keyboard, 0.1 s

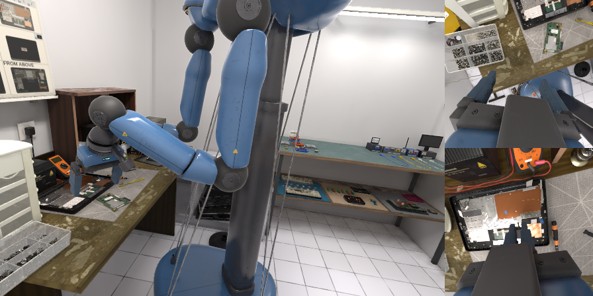R -508 410 869, -29 96 -4, 9 7 99, 12. L -315 305 553, -29 93 21, 60 1 80, 94. Base. Camera 491, 3 29 96, 100 -10 0

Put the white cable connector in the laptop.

R> a4 f2 s23 l1 x12
